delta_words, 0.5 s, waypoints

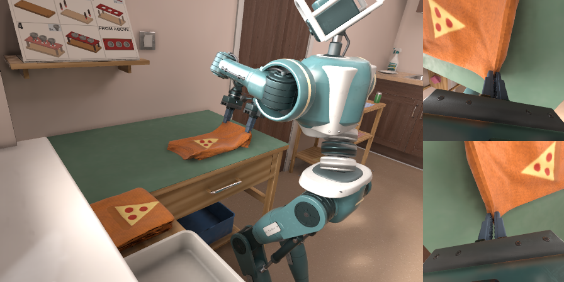R 106 450 1324, -24 95 -21, -72 -31 -62, 6. L 206 450 1212, -25 95 -20, 72 32 61, 4. Base. Camera 516, 3 39 92, 100 -7 0

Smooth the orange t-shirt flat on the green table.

R left 19 up 27 near 17 tipaway 7 tipright 8 close 6 L left 20 up 27 near 17 tipaway 7 tipright 9 close 4 B500501500
